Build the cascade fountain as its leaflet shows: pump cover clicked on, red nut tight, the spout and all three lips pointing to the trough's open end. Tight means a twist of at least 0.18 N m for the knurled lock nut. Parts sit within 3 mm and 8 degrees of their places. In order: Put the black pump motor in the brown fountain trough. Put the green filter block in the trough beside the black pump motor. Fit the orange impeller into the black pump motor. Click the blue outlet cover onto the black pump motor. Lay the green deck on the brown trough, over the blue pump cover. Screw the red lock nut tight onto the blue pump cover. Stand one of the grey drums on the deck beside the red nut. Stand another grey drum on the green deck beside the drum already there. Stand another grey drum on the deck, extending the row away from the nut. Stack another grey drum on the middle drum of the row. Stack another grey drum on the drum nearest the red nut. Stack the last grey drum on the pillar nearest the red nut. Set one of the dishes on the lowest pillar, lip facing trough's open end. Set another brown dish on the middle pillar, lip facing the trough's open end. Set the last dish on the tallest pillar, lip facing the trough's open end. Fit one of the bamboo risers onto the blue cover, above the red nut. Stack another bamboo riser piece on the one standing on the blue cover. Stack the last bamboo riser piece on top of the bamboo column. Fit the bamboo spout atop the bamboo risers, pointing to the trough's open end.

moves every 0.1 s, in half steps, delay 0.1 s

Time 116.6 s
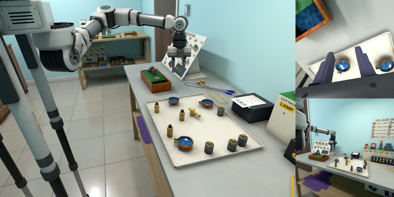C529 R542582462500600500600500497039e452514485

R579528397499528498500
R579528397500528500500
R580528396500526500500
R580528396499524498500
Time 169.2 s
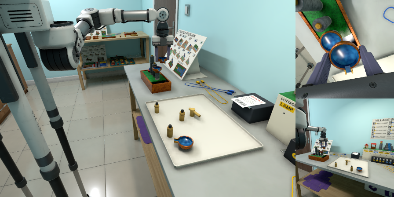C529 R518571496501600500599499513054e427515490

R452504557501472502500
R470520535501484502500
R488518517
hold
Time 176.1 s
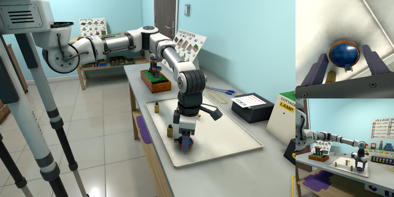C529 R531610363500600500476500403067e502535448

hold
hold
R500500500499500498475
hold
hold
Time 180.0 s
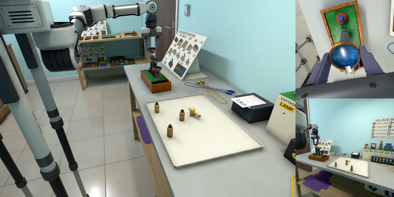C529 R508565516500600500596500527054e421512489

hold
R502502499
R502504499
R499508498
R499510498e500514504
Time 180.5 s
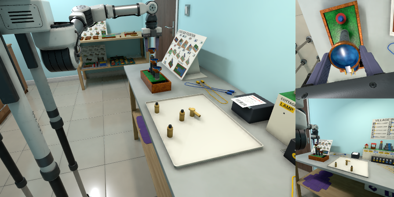C529 R508565516500600500596500527054e421513490

R500512500e499510503
R500512500e499510503
R500512500e501506502
R500512500
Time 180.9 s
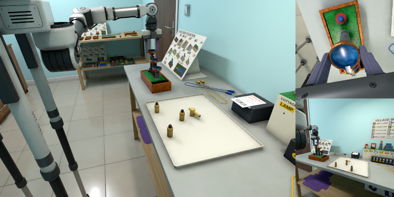C529 R508568516500600500596500527054e421515490

R500512500
R500510500
R500506500
hold
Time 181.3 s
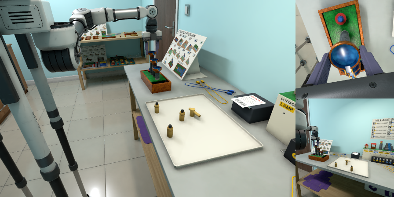C529 R508570516500600500596500527054e421516490

hold
R500500500
hold
hold
hold
R500500500500500500510
R500500500500500500509
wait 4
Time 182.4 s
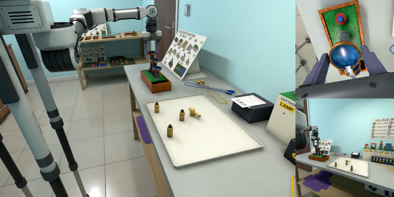C529 R508570516500600500596500527063e421516490

R500488500
R500458500
R504438489500498500471
R512440461498498501500
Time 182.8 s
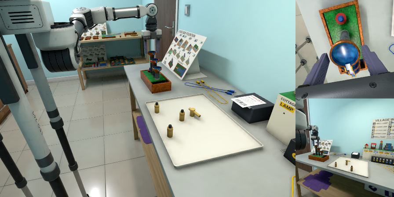C529 R508566516500600500596500527063e421514490

R521464429496500500500
R529504405493502499500
R531536391490500498500
R530550385487500495500
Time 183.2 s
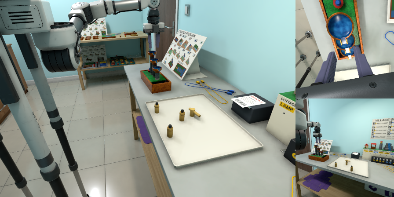C529 R512559503501600498596500527034e422509488

R526552385487500495500
R519552384487500495500
R514552384485500496500
R510552384484500495500e507536510
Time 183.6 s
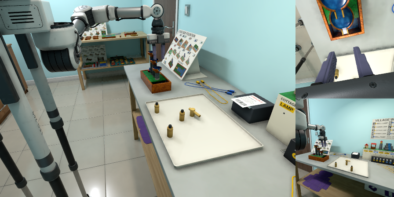C529 R517571475504599488596500527034e424515490

R503552383484500495500e507540510
R494550383484500495500e504540509
R486550385485500496500
R479550385487500495500
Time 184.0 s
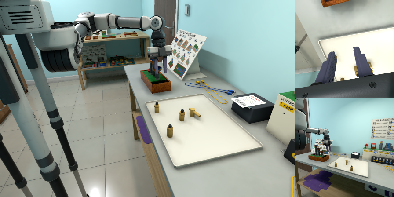C529 R516582450507597476596500528034e426523492

R477548389487500497500
R477546398489500496500
R481544416492500497500
R486542440
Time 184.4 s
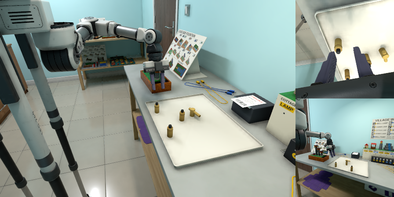C529 R512591430509595470596500528034e428526492

R490532462497500499500
R496516482
R498504496
hold
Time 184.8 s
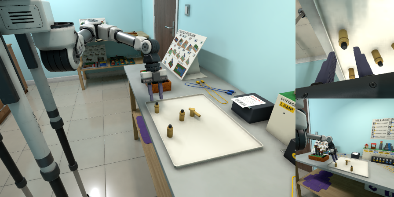C529 R509598421510594467596500528034e431529493

hold
R501516502
R503532501
R503540501e507526501
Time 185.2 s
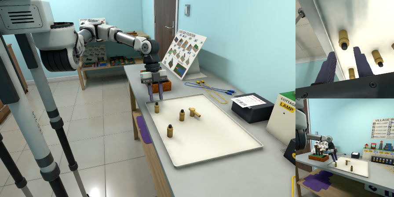C529 R509600421510594467596500528034e431531493

R501538502
R498530501
R498522501
R500512500
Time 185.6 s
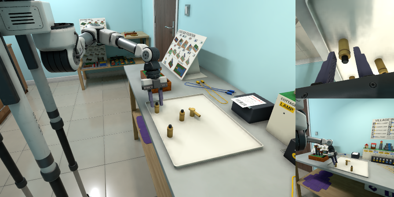C529 R510607421510594467596500528034e432535493

hold
hold
R500500500500500500466
hold
hold
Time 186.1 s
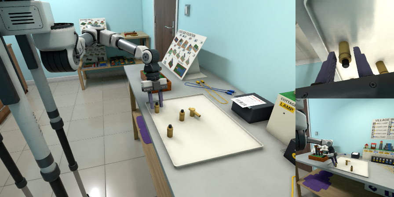C529 R510608421510594467596500528034e432535493

hold
hold
hold
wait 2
R491466509
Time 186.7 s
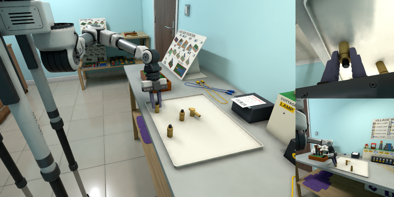C529 R510608421510594467596500528020e432535493

R477434525
R450432553
R424450577e375484490
R412466592e353496481
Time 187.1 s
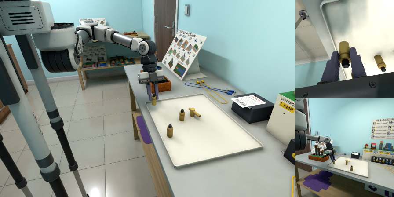C529 R502597429510594468596499528020e414529492

R407476597e355502469
R409482600
R415482604
R429482613
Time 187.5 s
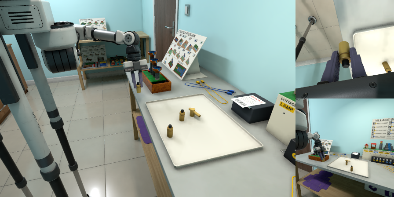C529 R484592450510594467596499528020e386529485

R442482622
R464480631e476508487
R487480633e507508505
R514482633
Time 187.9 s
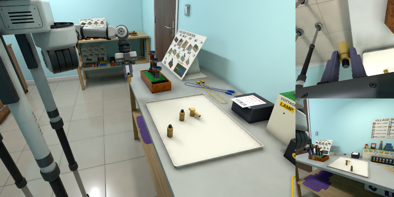C529 R474588473510594467596500528020e378529481

R533482631
R551482626
R564484622
R572486619
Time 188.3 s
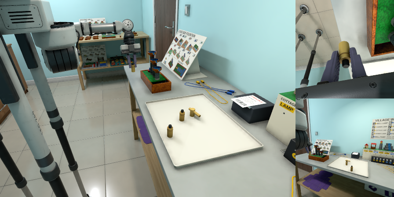C529 R480583500510594467596500528020e390529486

R576488614
R575496603
R570508584
R556524546
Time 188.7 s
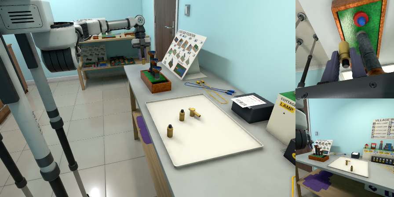C529 R498581526509594466596500527020e421530493

R539530512
R519522497
R505510497
hold
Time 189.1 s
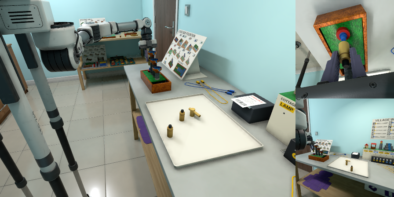C529 R504585529509594467596500527020e426532493

hold
R500510500
R500520500
R500522500
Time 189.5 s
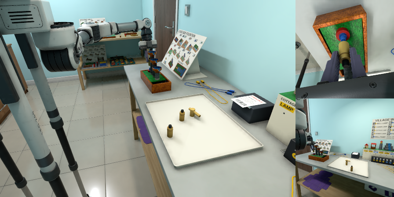C529 R504587529509594467596500528020e426533493

R500516500
R500514500
R500514500
R500514500
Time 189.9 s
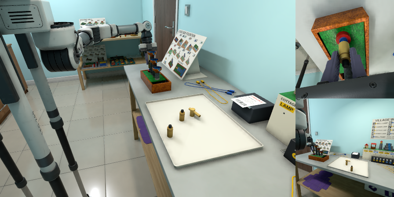C529 R504590528509594467596500528020e426534493

R500514500
hold
hold
R500506500500500500510
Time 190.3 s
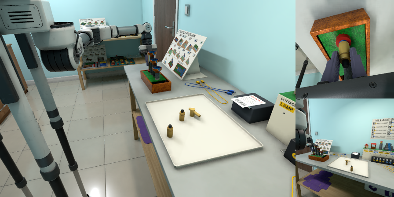C529 R505592529510594467596500528020e426535493

hold
hold
hold
R500502500
hold
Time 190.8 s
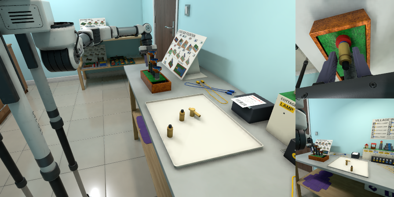C529 R505593528510594467596500528030e426536493

R500492500
R500464500
R500428500500500500503
R500396500
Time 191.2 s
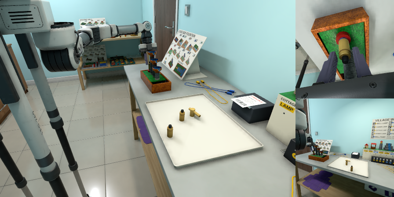C529 R504588529510594467596500528030e426534493

R500380500
R501374497
R504378489
R515408453503502501500
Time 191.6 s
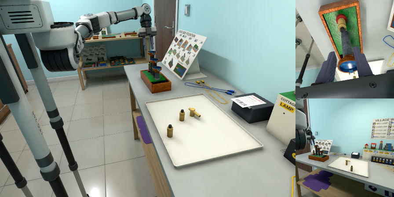C529 R505560528510594467596500528033e428519491

R523450415505504502500
R528496393506504504500
R531528387506504504500
R534544383505504502500
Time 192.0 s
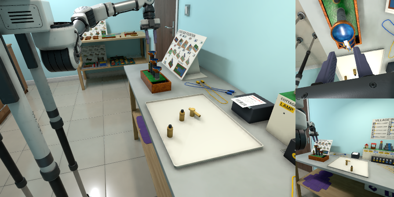C529 R509555510507596471597500525033e424514490

R531548382507504501500e489506501
R531546382510506502500e503504501
R531546382510506502500
R531546382510506502500
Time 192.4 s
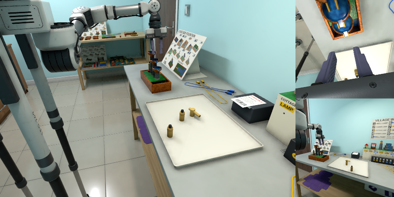C529 R516565482505598479598500521033e422514490

R532546384510506502500
R532544384510506502500
R531544387510506502500
R530542385510506502500
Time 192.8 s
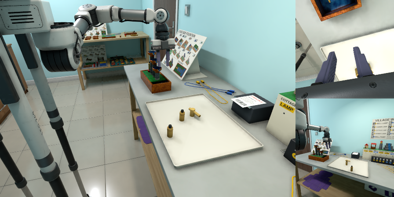C529 R522575457503599487599500517033e433511488

R530542385510504502500e582498486
R533542386510504502500e590498480
R533544386510506502500e598498472
R531544387509506500500
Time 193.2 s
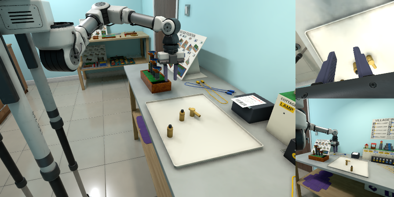C529 R529584433501600494599500513033e452510484

R530542385507504501500
R529540392507504501500
R527540404
R519540430502502499500
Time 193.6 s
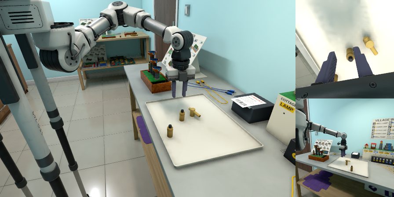C529 R534593410500600499599500511033e473511474

R513534454502502499500
R506520477
R503508492
hold
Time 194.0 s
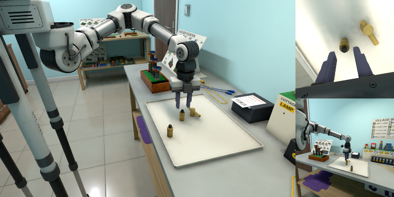C529 R536598403500600500600500510033e479513470

hold
R500514500
R498530501
R498538501
R500538500
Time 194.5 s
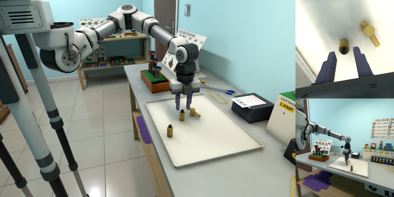C529 R536601403500600500600500510033e480515470

R499530498
R500522500
R500510500
hold
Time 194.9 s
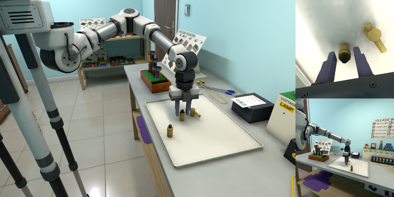C529 R536608403500600500600500510033e481518470

hold
R501500502500500500467
hold
R500500500
hold
